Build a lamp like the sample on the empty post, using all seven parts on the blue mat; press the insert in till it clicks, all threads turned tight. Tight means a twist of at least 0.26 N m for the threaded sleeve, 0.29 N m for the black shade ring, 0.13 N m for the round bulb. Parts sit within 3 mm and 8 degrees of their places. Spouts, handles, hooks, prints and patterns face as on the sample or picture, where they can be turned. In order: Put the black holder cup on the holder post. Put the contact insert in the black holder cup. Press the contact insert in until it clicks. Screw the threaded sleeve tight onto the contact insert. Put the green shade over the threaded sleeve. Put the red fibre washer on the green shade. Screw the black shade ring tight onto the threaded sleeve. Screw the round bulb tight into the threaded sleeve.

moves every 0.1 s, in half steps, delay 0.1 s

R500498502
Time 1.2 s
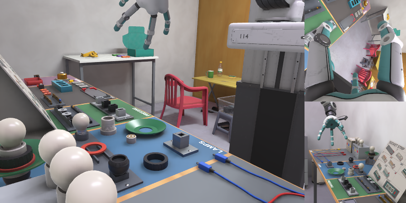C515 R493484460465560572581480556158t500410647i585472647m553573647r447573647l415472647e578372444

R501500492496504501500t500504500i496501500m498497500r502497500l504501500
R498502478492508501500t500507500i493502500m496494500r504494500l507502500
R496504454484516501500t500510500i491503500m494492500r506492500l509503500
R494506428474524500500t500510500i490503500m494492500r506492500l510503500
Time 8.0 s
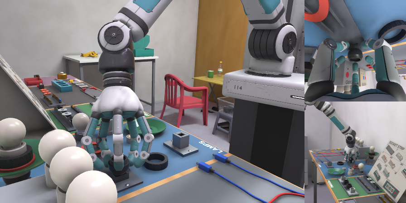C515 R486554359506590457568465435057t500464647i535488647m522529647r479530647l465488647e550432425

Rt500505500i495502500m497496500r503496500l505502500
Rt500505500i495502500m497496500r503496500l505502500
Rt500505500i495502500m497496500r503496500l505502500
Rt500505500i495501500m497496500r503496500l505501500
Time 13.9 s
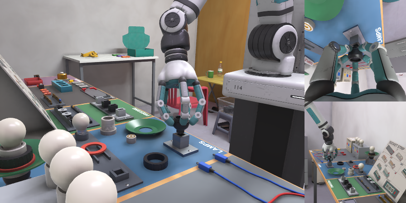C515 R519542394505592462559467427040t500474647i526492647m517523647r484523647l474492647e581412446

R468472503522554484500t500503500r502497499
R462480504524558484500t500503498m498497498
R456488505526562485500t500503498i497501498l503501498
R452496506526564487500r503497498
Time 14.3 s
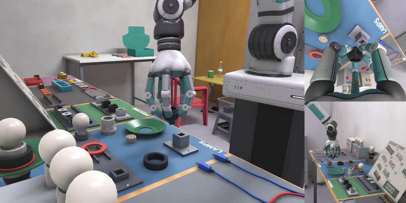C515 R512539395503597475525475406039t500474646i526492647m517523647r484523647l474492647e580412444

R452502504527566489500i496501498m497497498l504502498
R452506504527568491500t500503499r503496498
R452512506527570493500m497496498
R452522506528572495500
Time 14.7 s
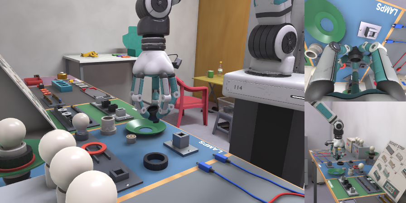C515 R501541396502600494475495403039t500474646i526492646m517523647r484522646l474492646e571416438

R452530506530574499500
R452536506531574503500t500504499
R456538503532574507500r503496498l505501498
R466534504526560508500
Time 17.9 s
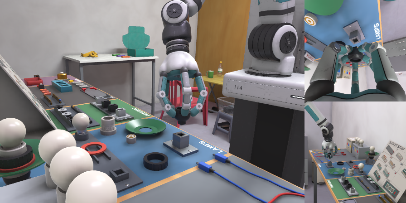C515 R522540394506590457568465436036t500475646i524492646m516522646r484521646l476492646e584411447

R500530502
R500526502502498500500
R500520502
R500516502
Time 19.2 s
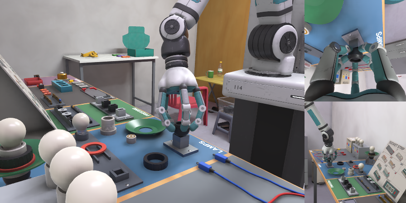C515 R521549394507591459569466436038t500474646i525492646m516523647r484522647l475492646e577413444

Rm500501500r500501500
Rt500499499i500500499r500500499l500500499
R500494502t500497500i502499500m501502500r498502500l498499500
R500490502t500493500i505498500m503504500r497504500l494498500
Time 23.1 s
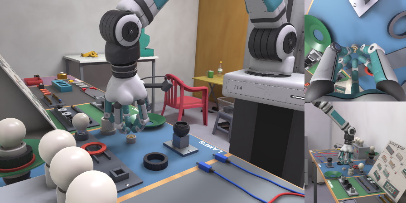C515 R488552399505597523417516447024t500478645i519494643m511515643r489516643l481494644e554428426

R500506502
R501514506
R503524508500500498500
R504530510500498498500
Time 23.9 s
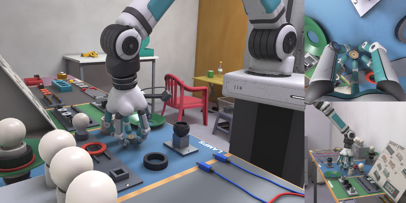C515 R489559400505597523417517447038t500473647i526492647m515521646r484522647l475492647e551431425

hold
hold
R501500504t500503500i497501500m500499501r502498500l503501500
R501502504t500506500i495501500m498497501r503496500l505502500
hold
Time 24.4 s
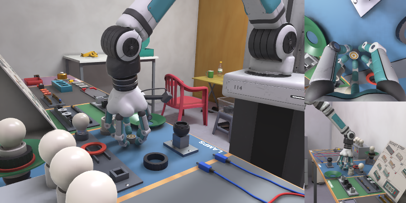C515 R489560400505597523417517447034t500475647i524493647m514520646r485521647l476492647e551431425

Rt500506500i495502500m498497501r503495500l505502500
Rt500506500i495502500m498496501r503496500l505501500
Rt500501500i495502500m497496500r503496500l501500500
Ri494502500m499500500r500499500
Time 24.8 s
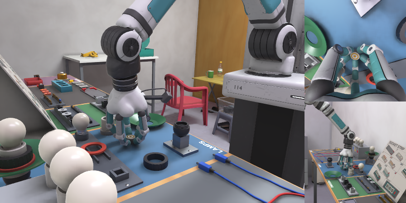C515 R489560400505597523417517447024t500480648i519494647m512516647r488517647l480494647e551431425

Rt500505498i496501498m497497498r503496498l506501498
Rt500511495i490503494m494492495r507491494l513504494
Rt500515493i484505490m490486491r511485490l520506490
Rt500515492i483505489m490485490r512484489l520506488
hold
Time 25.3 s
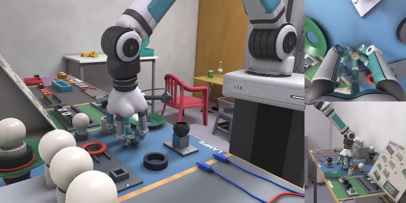C515 R489560401505597523417517447022t500482647i517495647m511515646r489516647l481495647e551431425

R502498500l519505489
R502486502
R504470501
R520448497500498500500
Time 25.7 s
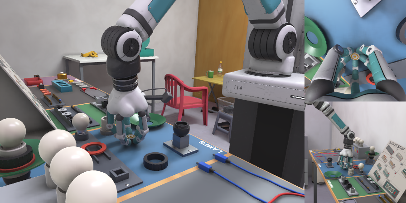C515 R489558401505597523417517447021t500482647i517495646m511515646r489516647l481495647e552430426

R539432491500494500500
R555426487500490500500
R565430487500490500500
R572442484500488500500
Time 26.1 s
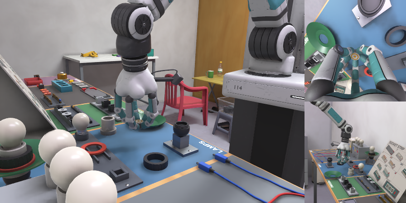C515 R498544398504597523420517442021t500482647i517495646m511515646r489516647l481495647e565421430

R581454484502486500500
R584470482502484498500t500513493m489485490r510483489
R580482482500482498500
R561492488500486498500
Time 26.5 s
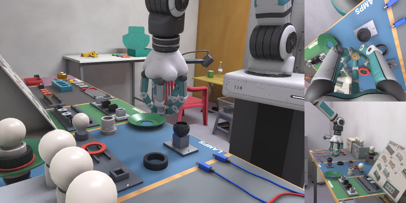C515 R515536394501597524427517434021t500482647i517495646m511515646r489516647l481495647e578415434

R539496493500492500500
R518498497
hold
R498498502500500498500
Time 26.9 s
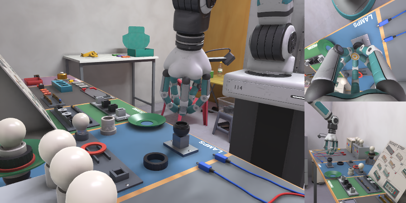C515 R522535392500597524430517430021t500482647i517495646m511515646r489516647l481495647e581414435

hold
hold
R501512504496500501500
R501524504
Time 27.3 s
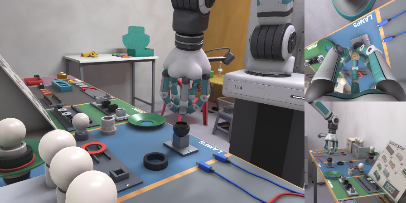C515 R522536392500597524431517430021t500482647i517495646m511515646r489516647l481495647e580414434

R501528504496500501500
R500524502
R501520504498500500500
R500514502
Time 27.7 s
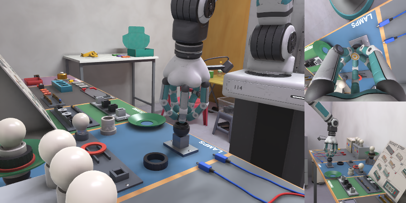C515 R522541392500598522431515430021t500482647i517495646m511515646r489516647l481495647e578415433

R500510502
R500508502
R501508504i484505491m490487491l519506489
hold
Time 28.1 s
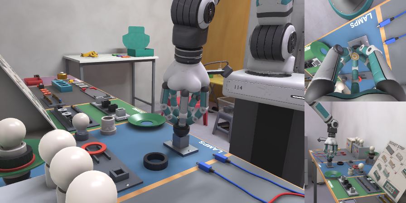C515 R522543392500598521431515429021t500481647i516494646m510514645r488515646l481494647e578415432

hold
hold
Rt500507497i492503496m495493496r505492495l510503495
R501504504t500501500i499500500m500499500r500499500l501500500
Rt500499500i501500500m500501500r500501500l499500500
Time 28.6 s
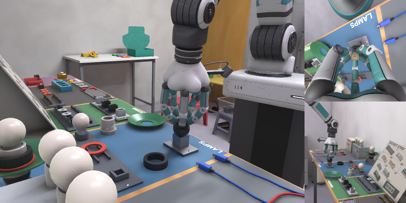C515 R522543392500598521431515429022t500481647i517494646m510514645r488515647l480494647e578415433

Rm501501500r500501500
Rt500500499i502500500l500500499
R500502502t500499499m502502500r500501499l500500499
R500500502t500496499i505498500m504505501r498504499l497499499
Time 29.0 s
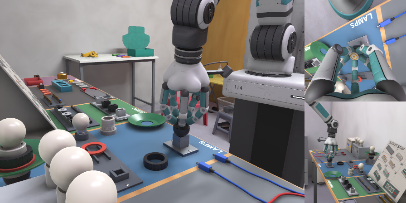C515 R522543393500598521431515429024t500479647i517494645m510515645r487517647l478493647e578415433

R500494502496500501500i506498500m504505501
R501482506476502500500i506498501m504505502r498503500
R500474510459504499500i502500501r499501501l499500500
R498478511467502499500m500500501r500500501l501500500
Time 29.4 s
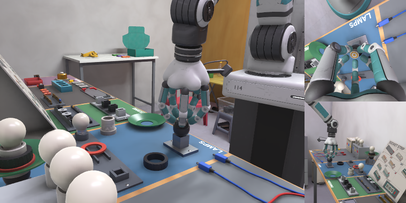C515 R522541392500600510430507429033t500475646i523492646m514520646r485520646l476492647e582413439

hold
hold
R500500500i501500500
Rt500501500i499500500r502498500l502500500
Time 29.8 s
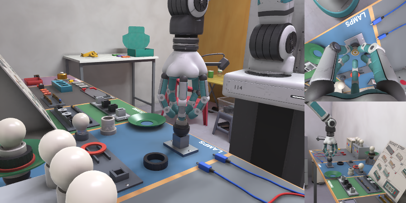C515 R522539393500600500430500429033t500475646i523493646m514519646r485520647l476492647e584412441

Rt500505500i496501500m498497500r504495500l505501500
R500496502t500508500i492503500m496494500r506493499l508503500
Rt500510500i490504500m494491500r507491499l510504500
R500498502i495502500m494492500r504495500l505502500
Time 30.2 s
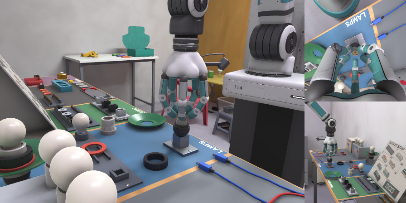C515 R522539393500600500430500429022t500481647i518494647m512516647r489515647l481494647e584412441

Rt500505500i495502500m497496500r503496500l506502500
R500502502t500502499i496501498m498497498r502497498l505501498
R500504502t500511494i483505490m491487490r510486490l517505490
R500506502t500502500i498500500m499499500r501499500l502500500
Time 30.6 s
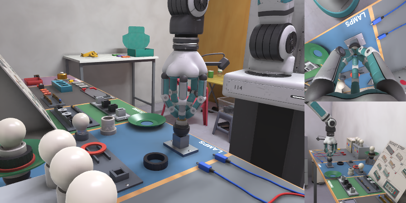C515 R522539393500600500430500429009t500487646i512496646m507510646r493510646l488496646e584412441

R500510502t500501500i497501499m498498499r502498499l503501499
R501514504i498501499r501498499
R501516504t500501500i499500500m500500501r500500501l500501500
R502522502t500503498i496501498m498497498r502497498l504502498
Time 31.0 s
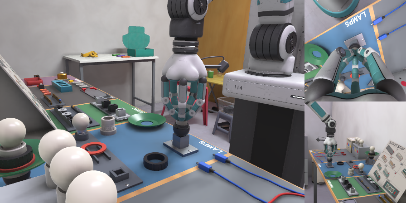C515 R522541393500600500430500429007t500488646i510496645m507509645r494509646l490497646e583412440

R502528502t500505498i494502497m496495497r504494497l506502497
R500532502
hold
R500528502
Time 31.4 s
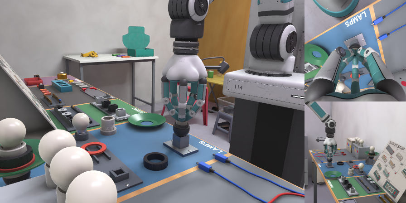C515 R522541393499600500430500429006t500488646i510496645m507508645r494508645l490497645e582412440

R500516502
R500506502
R500504502
hold
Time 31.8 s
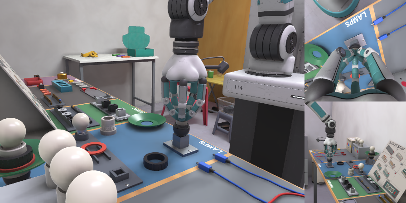C515 R522541393500600500430500429006t500488646i510496646m507508645r494508646l490497646e583413440

Rt500505497
hold
R500502502r503495497
R500496502t500497499i502500499m501502499r498502499l498500499
R500490502498500500500t500483501i517495501m510515501r489514501l483495501
R493484505495498505500t500479500i526492501m516522501r484523501l474492501
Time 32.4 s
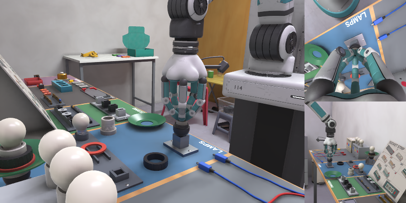C515 R522540393500600500430500429013t500484646i513495645m508511645r492511645l487496645e583412441

R482482513492490514500t500476501i525492501m515521501r485521501l475492501
R456488526488474526500
R433494538486458537500
R417498547491448542500
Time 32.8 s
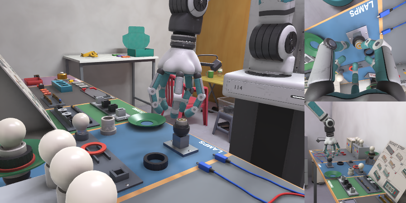C515 R512538397484598490445483418062t500461647i537488646m523531646r478531646l463488646e588411446

R411500548499444543500
R408500546511444531500
R408502546521444517500
R404504545530442497500
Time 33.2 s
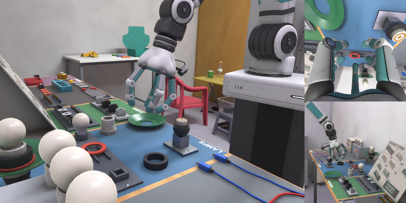C515 R493538407468594485487480403063t500460647i538488646m523532646r477532646l462488646e582412446

R404508543533440480500
R409518540529440471500
R421528536525442467500
R446528526516454473500
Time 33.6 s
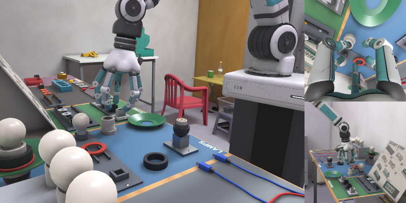C515 R474542416492600497529499404063t500460647i538488646m523532646r477532646l462488646e559421442

R472524515509470482500
R491512508503486493500
hold
hold
